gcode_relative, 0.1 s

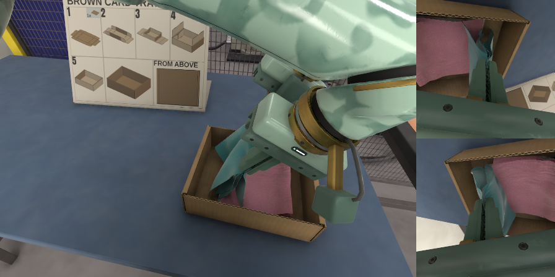R 562 -5 125, -14 45 -88, -3 -89 -46, 3. L 467 -4 121, 20 44 -87, 3 89 46, 3. Base. Head 12 44. Camera 255 17 374, 70 15 -70, 21 -98 0

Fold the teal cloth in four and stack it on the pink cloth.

T1 G91 G1 X-0.4 Y-11.5 Z-8.1 A0.0 B0.0 C0.0 S0.0
T2 G91 G1 X0.3 Y-11.4 Z-9.0 A0.0 B0.0 C0.0 S0.0
